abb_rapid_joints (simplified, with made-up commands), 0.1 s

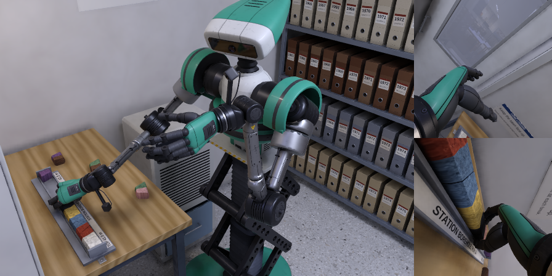R joints 32 29 -40 79 -20 -73 28, 585 -350 36, 3 -72 -70, 99 -6 11, 46, tips 15 15 125, 24 76 126, 6 76 125, -10 42 56, -22 42 51. L joints 40 12 5 136 26 -90 93, 492 173 519, 61 -78 -12, -78 -62 8, 96, tips 15 12 123, 21 -106 124, 4 -106 125, -13 -107 122, -28 -104 102. Torso joints 324. Base. Camera 878 802 924, -56 -66 -51, -76 65 -1
T_ROB_R: MoveAbsJ [32.2,29.1,-39.6,79.2,-20.0,-72.8,28.2], v10, fine, tool0;
T_ROB_R: g_MoveTo 46.3;
T_ROB_R: Set_thumb [14.9,14.7,124.6];
T_ROB_R: Set_index [24.3,76.4,125.6];
T_ROB_R: Set_middle [6.4,75.8,125.2];
T_ROB_R: Set_ring [-10.1,42.4,56.0];
T_ROB_R: Set_little [-22.0,42.3,50.9];
T_ROB_L: MoveAbsJ [40.0,12.0,4.8,136.0,26.1,-90.2,93.1], v10, fine, tool0;
T_ROB_L: g_MoveTo 96.0;
T_ROB_L: Set_thumb [15.1,12.0,123.1];
T_ROB_L: Set_index [21.1,-105.6,124.2];
T_ROB_L: Set_middle [4.0,-106.2,125.3];
T_ROB_L: Set_ring [-12.6,-106.9,121.5];
T_ROB_L: Set_little [-28.1,-104.4,102.2];
Set_torso [323.7];
Set_base [0.0,0.0,0.0];

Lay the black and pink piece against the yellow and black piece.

T_ROB_R: g_MoveTo 46.5;
T_ROB_R: Set_thumb [15.6,14.9,124.6];
T_ROB_R: Set_index [24.3,78.0,125.6];
T_ROB_R: Set_middle [6.4,76.0,125.3];
T_ROB_R: Set_ring [-10.6,41.9,56.6];
T_ROB_R: Set_little [-21.6,42.3,50.7];
Set_base [-0.1,-0.1,0.0];
